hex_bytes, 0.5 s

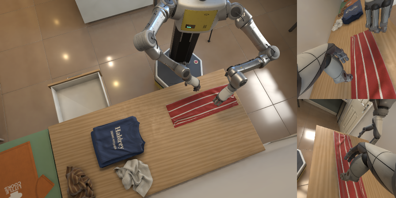R 317 1487 625, -8 100 2, 96 9 -27, 49, tips 13 18 134, 25 83 135, 7 84 135, -11 84 131. L 511 1487 525, 6 100 6, 71 -9 70, 49, tips 13 -18 134, 25 -84 135, 6 -84 135, -12 -84 131. Base. Camera 2459, 0 94 33, 100 0 0

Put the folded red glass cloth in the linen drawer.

80090D8F57CA7F968E7847FC7DC80080082A80080082180080082580080072790783E7F391C7787F68248008007DB8008007DA8018007DC800800800800
